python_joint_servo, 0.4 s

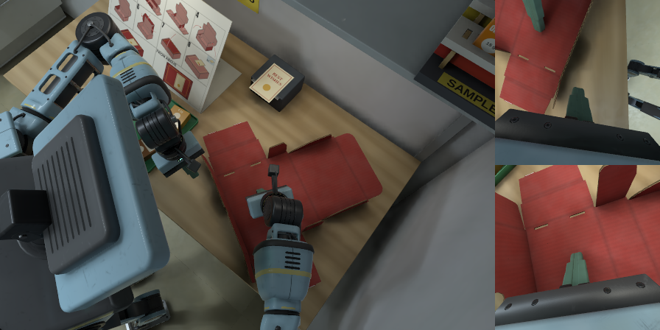R joints 126 28 -98 89 108 -56 -26, 567 -21 18, 5 51 -86, 99 -13 -2, 0. L joints 129 40 -84 128 90 -81 6, 419 89 80, 19 -24 -95, -98 -14 -16, 0. Torso joints 338. Base. Camera 379 -268 1003, 18 32 -93, 90 -43 3
right.servo_j([2.196, 0.484, -1.712, 1.559, 1.883, -0.975, -0.453])
right.gripper.move(0.000)
left.servo_j([2.243, 0.699, -1.459, 2.241, 1.571, -1.419, 0.108])
left.gripper.move(0.000)
torso.move(0.338)
base.move(0.000, 0.000, 0.000)

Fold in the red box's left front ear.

right.servo_j([2.182, 0.476, -1.722, 1.553, 1.882, -0.976, -0.453])
left.servo_j([2.140, 0.773, -1.526, 2.210, 1.484, -1.374, 0.098])
